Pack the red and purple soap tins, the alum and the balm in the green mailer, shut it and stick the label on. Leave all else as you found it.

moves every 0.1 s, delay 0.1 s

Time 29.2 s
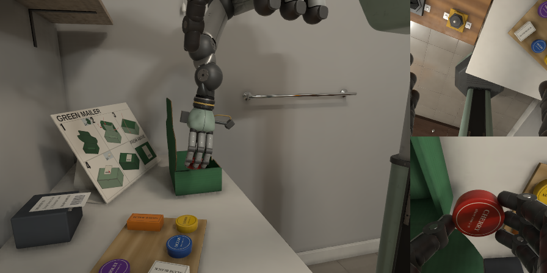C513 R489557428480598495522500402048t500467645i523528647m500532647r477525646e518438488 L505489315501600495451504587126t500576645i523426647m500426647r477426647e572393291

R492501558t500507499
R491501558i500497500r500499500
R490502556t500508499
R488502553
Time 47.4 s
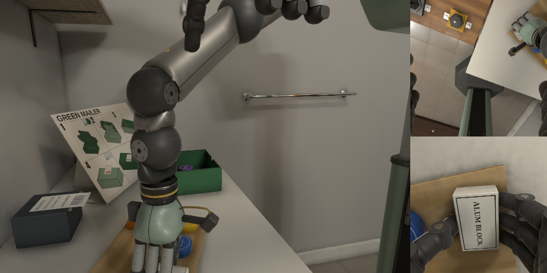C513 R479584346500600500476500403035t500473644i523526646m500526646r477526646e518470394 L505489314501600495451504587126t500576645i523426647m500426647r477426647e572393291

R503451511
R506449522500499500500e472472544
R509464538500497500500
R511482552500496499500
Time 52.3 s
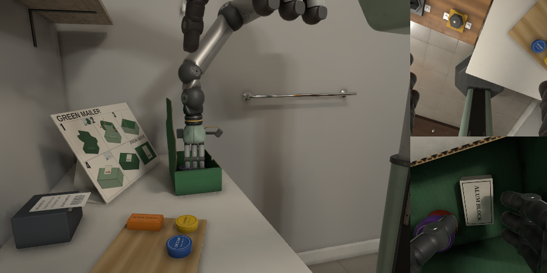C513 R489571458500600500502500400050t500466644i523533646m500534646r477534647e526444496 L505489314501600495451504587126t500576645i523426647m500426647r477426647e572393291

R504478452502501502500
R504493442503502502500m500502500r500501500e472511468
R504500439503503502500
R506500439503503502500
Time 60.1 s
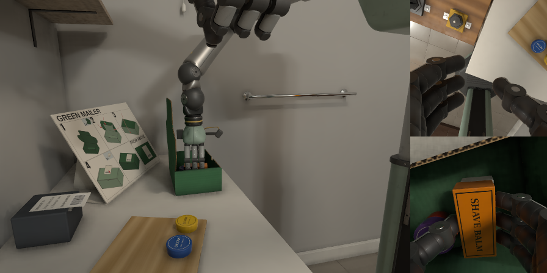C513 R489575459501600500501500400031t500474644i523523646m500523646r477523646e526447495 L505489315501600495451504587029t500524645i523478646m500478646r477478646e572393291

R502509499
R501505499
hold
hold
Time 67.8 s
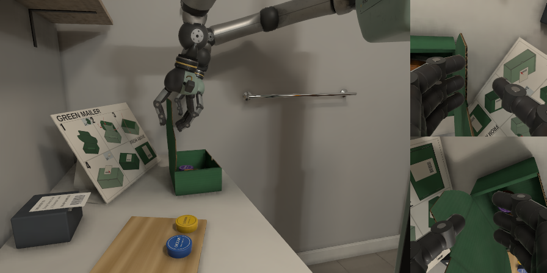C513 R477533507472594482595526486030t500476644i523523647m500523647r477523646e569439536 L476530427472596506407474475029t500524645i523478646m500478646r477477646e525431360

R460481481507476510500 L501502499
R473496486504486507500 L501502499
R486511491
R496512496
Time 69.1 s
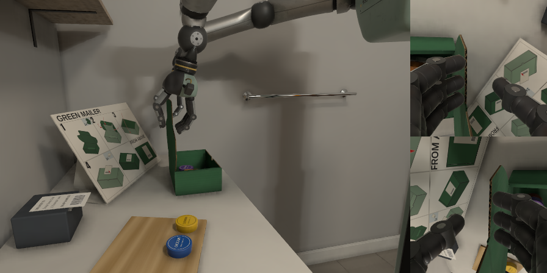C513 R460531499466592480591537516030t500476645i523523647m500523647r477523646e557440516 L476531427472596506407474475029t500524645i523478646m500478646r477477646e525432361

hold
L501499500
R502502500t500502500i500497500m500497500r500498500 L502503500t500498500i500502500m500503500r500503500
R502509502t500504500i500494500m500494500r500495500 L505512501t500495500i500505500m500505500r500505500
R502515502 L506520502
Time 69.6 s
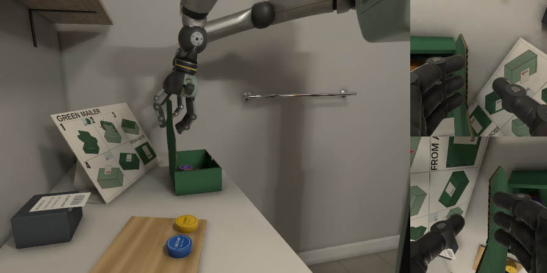C513 R460532500466592480591537516029t500476645i523522647m500523647r477523646e557440516 L476532427472596506407475475028t500524645i523478646m500478646r477478646e525433361

R502517501t500504500i500494500m500494500r500495500 L503522503t500495500i500505500m500505500r500505500
R502516498t500504500i500494500m500494500r500495500 L502518502t500495500i500505500m500505500r500505500
R504515498t500504501i500494500m500494500 L502508501t500495500i500505500m500505500r500505500
R504511498t500504500i500494499m500494499r500495500 Lt500495500i500505500m500505500r500505500
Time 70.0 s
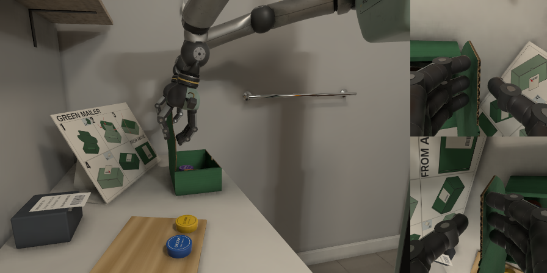C513 R459539500466592480591537516018t500480645i523515647m500516647r477517646e556445511 L478541429472596506407475475017t500518645i523484647m500484647r477484647e526438363

Rt500504500i500494499m500494499r500495500 Lt500495500i500505500m500505500r500505500
Rt500505500i500495500m500495500r500495500 L501499499t500495500i500505500m500505500r500505500
Rt500505500i500495500m500495500r500495500 Lt500495500i500505500m500505500r500505500
Rt500505500i500495500m500495500r500495500 Lt500495500i500505500m500505500r500505500
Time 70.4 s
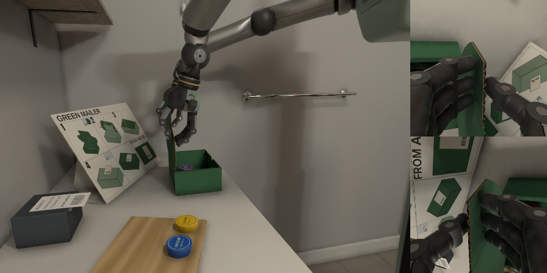C513 R460542500466592480591537516007t500485645i523509646m500509647r477512647e556447510 L478541429472596506407474475006t500513645i523489647m500490647r477490647e526438363

Rt500505500m500500499r500495500 L501499500t500501500i500505500m500505500r500505500
Rt500499500i500500499r500495500 Lt500493496i500503498m500503498r500503498
Rt500508496i500496498m500495498r500497498 Lt500483491i500507496m500507496r500507496
Rt500517492i500490496m500490497r500493496 Lt500474485i500510494m500511494r500511494
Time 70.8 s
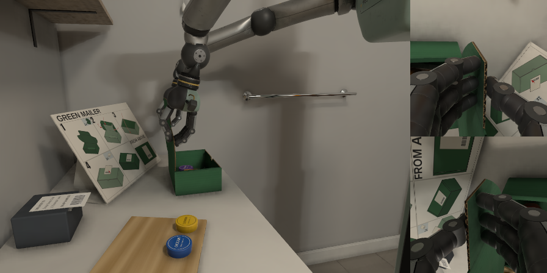C513 R460542500466592480591537516004t500487646i523507647m500508646r477508647e556447510 L478541429472596506407475475001t500512645i523493647m500493647r477493647e526438364

Rt500525486i500486494m500486495r500488494 Lt500477487i500511495
R503499499m500487494r500488494 Lm500512495r500512495
Rm500487494 Lr500512494
Lm500512494
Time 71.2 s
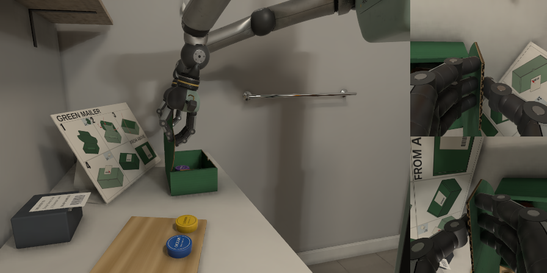C513 R459543500466592480591537516000t500490644i523505646m500506646r477507646e556447510 L477542429472596506407475475000t500509644i523493646m500493646r477493646e526438364

hold
R503499499500501500500 L501499500500499500500
R505498499501507499500 L504499500500492499500
R508498499501515497500 L506498501501485497500
R510498500500519496500 L507498503502481496500
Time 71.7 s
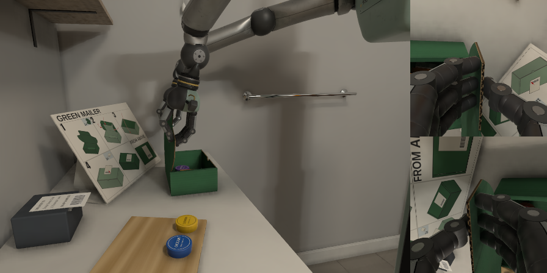C513 R460543500466592482592536512000t500490644i523505646m500506646r477507646e556447510 L478542429473596505408476470000t500509644i523493646m500493646r477493646e526439364

R510498500500521496500 L508499503502479496500
R510499498500522495500 L508499504503478495500
R510499498500523495500 L507499504503477495500
R510499496499524495500 L507499505503476496500
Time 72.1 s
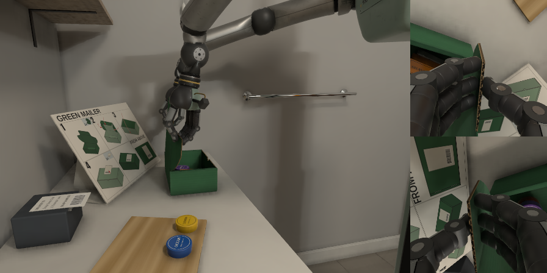C513 R463542500468595492594530483000t500490644i523504646m500505646r477507646e556447511 L481541430479598501420483443000t500509643i523494646m500493646r477493646e526442368

R510499496499524495500 L507499505504476496500e501505512
R510498495498525495500 L507499506505475496500
R510498494497526495500 L506498506505474497500
R510498493497526495500t500522488i500490495m500486494 L505499507506474498500
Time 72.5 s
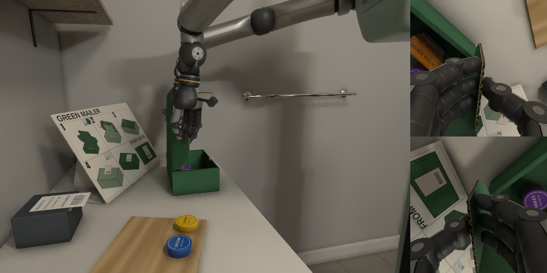C513 R467543498475597501580521444000t500490644i523504646m500505646r477507646e555448505 L483541433486599501450494414000t500509643i523494646m500493646r477493646e527445372

R509499493497526495500 L504499508506474498500
R510499492496526497500 L505499508506474500500
R513499493495526500500 L507500508506474503500
R516501495494523503500 L509501510506476506500
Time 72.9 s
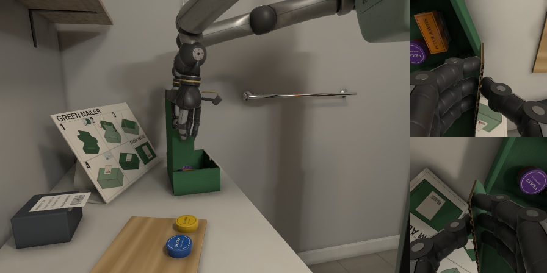C513 R469543496481598503557514419000t500490644i523504646m500505646r477507646e553449498 L485542436487599504482502402000t500508643i523494646m500493646r477492646e527448372

R515501497493520507500 L511502511505480509500t500480489r500514493
R515502497491521509500e524522543 L512503510505480512500
R515503496489521510500 L512505510505479514500
R514505496489520511500m500486492r500487494 L512507509506481515500
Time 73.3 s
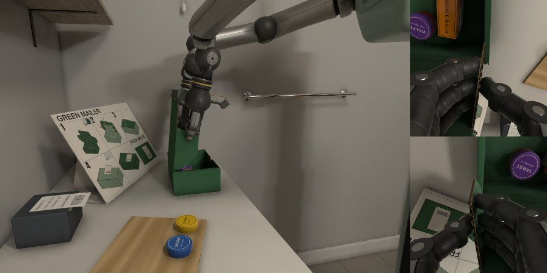C513 R475544494474596500526507404000t500490644i523504646m500505646r477507646e561455518 L488543441473596505515510402000t500508643i523494646m500493646r477493646e528453368

R513506497488518512500 L512507508506483516500e505514507
R514508498489512515500 L514510506503488518500e505514513
R517511502492505518500 L517514505498495520500
R518514503494501520500 L518516504496499521500
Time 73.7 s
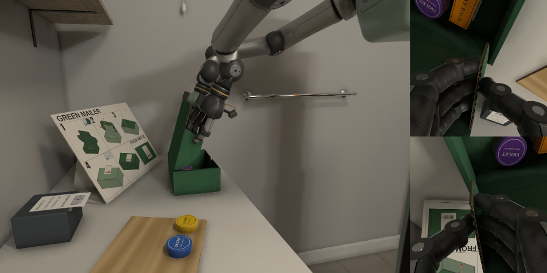C513 R480548492455589493501493400000t500490644i523503646m500505646r477508646e577466534 L493546444450587503535523409000t500508643i523494646m500493646r477492646e531459371

R516515503495500521500 L517516504495500521500
R515516502495500521500 L516518502495500520500
R513517502495500520500 L514519501495500520500
R510518501496500519500 L511518501495500519500t500481490m500513494r500515493
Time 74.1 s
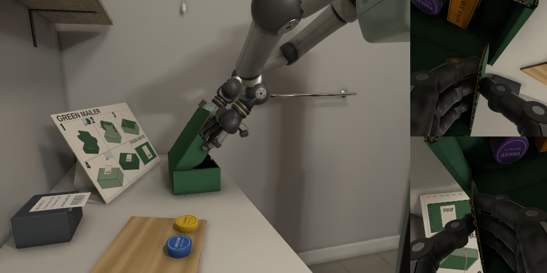C513 R487555494429569486503484401000t500491644i523503646m500505646r477508646e599476545 L500554446424565497528528408000t500508643i523494646m500493646r477492646e538472383

R509518501496500519500e516520493 L509518501495501518500
R508518501496500518500t500520489i500491496m500485492 L508518500495501517500
R506517500497500517500 L507517500496500517500
R505512500498500513500 L505511500497500513500
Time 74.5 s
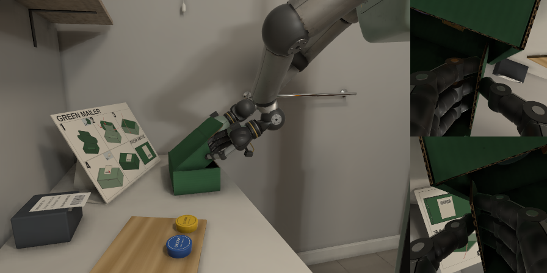C513 R490562495415550483508480402000t500491644i523503646m500505646r477508646e604483543 L503561447411545494521527406000t500508643i523494646m500493646r477492646e544478391

L503504499
R501501499
hold
hold
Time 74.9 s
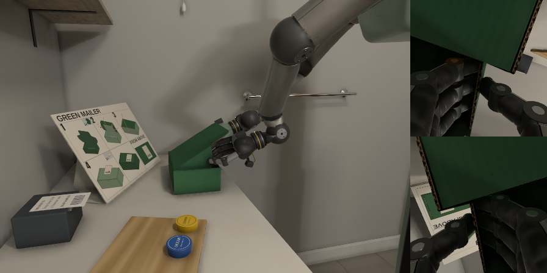C513 R491564495410539482510479403000t500491644i523503646m500505646r477508646e606488539 L504564447407535493518527405000t500508643i523494646m500493646r477492646e548481396

hold
hold
L500498498
hold
Rt500520490m500484491r500486493 L501498498
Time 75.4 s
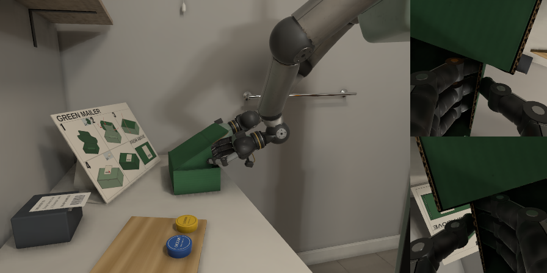C513 R491565495410539482510479403000t500491644i523503646m500505646r477508646e606488539 L503564447407535493518527405000t500508643i523494646m500493646r477492647e548481396

Lt500482491r500516492
hold
Rt500514493i500494497m500488494r500490495 Lt500487494i500507497m500509496r500511495
Rt500504499i500498500m500497499r500497499 Lt500496499i500502500m500503499r500503499
R502499499t500499500i500501500m500501500r500501500 L502498499t500500499i500499500m500499500r500499500
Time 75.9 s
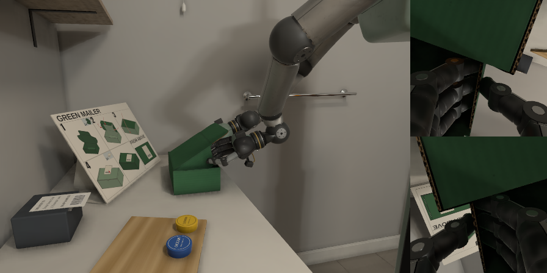C513 R491565495410539482510479403000t500490644i523504646m500505646r477508646e606488539 L503564447407535493518527405000t500508643i523494646m500493646r477492647e548481396

Lt500500499
R503499499t500500499i500501499m500500499r500500499 L502498499t500500499i500499499m500499499r500500499
Rt500500499i500502500m500501500r500500499 L503498499t500500499i500499500r500499500
Rt500498499i500504500m500503500r500503499 Lt500502500i500496500m500497500r500497500
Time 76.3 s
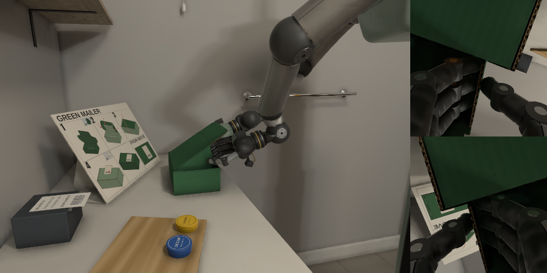C513 R492565495410539482510479403002t500488644i523505646m500507646r477510647e606488540 L504563447407535492518527405002t500511644i523493645m500492646r477490647e548481395

R502498498t500493500i500510501m500509500r500508500 L503499500t500508501i500491501m500491501r500492500
R505497499t500487500i500514501m500512500r500510500 L505498500t500513501i500488501m500489501r500490500
R513493501t500487500 L515493503t500514501
R522489503t500489500 L525488504t500511500i500494500m500495500
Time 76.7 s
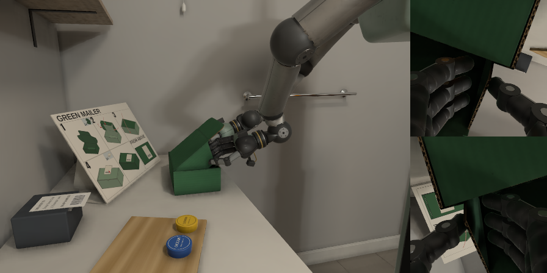C513 R494563495410540482510479403023t500477644i523517647m500517646r477519646e608487541 L507562448407535493518527405023t500522645i523482646m500482647r477481647e549483394

R529485504t500498500i500503500m500503500 L530483498501501497500t500505500i500497500
R530482504503498500500t500503501 L527478488501502494500t500498500e502515463
R526476500512492498500t500505501i500501500 L516474472503505489500t500495500e494508443
R522473497520486496500 L505472460505509484500e483492429
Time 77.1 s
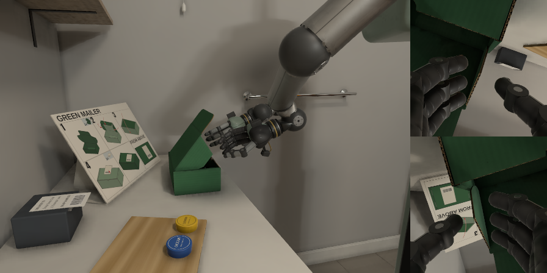C513 R507556497411542481515486402027t500475645i523520647m500520646r477521646e616479551 L518553443411545497517528405027t500525645i523480646m500480647r477479647e549489377

R515477494519486496500 L495478465504509484500e473472445
R509482493515488496500t500501500 L489489480503507487500e464451479
R507486494512490497500 L487496490503506488500e458432502
R507487496511491498500 L485498490502506488500e461419506
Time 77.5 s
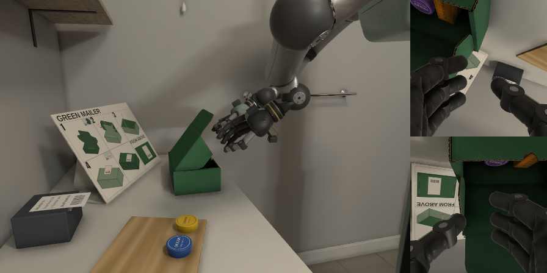C513 R511548495418552477530507405025t500477645i523520647m500520646r477521646e617471556 L515548434421561510511530405025t500522645i523480646m500480647r477479647e540477363

R507485493511490498500 L484499487501505488500e470423499
R507479486515485496500 L471503484501504485500e484440481
R508473477521480495500 L453507484501504483500e496467462
R506470472525477494500 L442507483501504482500e502484462
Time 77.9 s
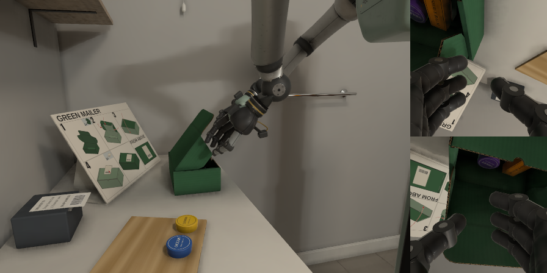C513 R514541491425561474549524416025t500477645i523520647m500520646r477521646e616464560 L505550429435575516511529405025t500522645i523480646m500480647r477479647e527447361

R502472470526476493500 L441506482501503482500e502490479
R501472472526476493500 L440509485501502482500e499493498
R503472475527477493500 L442515490501502482500e498502515
R503473477524480493500 L453518498501502485500
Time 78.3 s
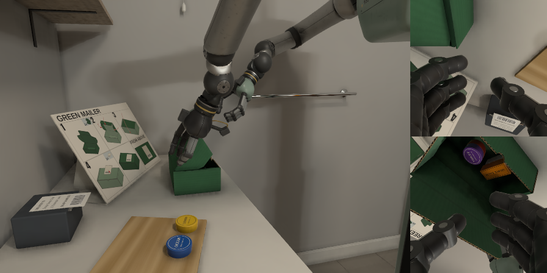C513 R516530478441577477576544453025t500477645i523520647m500520646r477521646e603455558 L479555423458589519514527405025t500522645i523480646m500480647r477479647e528442351

R502477479520483494500 L469520506501503488500
R502480479519483495500 L477522511501503490500
R494485477518481494500 L484521515501502493500
R484490475517480493500 L492521518500501496500
